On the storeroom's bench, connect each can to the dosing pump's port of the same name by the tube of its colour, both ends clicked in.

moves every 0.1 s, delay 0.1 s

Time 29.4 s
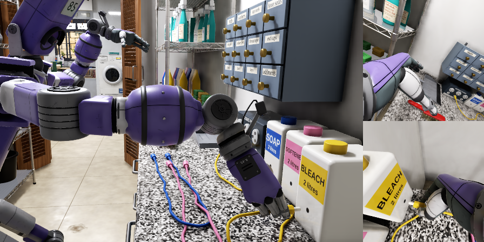C513 R553573378554580527509526404007t517530624i516557625m506545563r490543555e449529386 L454490586552551432419502441096t515512623i521394624m504394625r487393622e373533609

hold
hold
hold
R504501499500499502500
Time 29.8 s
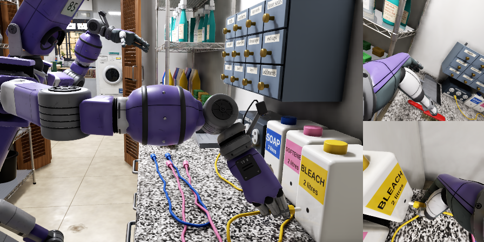C513 R553573378554580527509526404006t517530624i516558626m506545563r490543555e449529386 L454490586552551432419502441096t515512623i521394624m504394625r487393622e373533609

R508501498500498503500
R508500499
R507500500
R506500501499500500500
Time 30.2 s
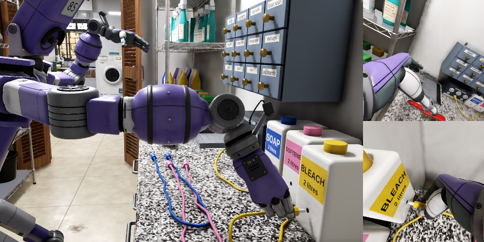C513 R556573377551581528510526404006t517530624i516558626m506545563r490543555e453529391 L454490586552551432419502441096t515512623i521394624m504394625r487393622e373533609

R506500501
R507500501
R507499502
R508499502t502514496i503486495
